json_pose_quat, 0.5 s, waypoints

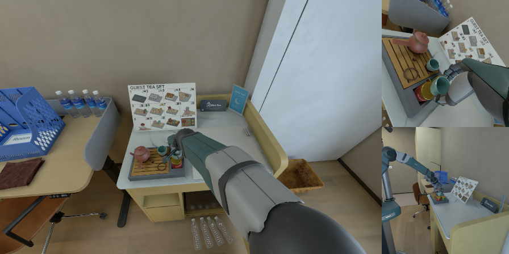R 119 624 133, 7 -1 -100, 2 100 0, 44, tips 15 16 124, 24 76 125, 7 75 125. Base. Head 60 45. Camera -19 244 695, 35 62 -70, 87 -50 0
{"arm": {"position": [0.119, 0.624, 0.133], "rotation": [0.035, 0.009, 0.999, -0.002], "gripper": 0.044, "thumb": [0.015, 0.016, 0.124], "index": [0.024, 0.076, 0.125], "middle": [0.007, 0.075, 0.125]}, "base": [0.000, 0.000, 0.000], "head": [1.049, 0.779]}

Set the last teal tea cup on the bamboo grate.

{"arm": {"position": [0.041, 0.644, 0.099], "rotation": [0.034, -0.049, 0.998, 0.001], "gripper": 0.029, "thumb": [0.016, 0.030, 0.123], "index": [0.022, 0.069, 0.124], "middle": [0.006, 0.069, 0.123]}, "head": [1.047, 0.779]}
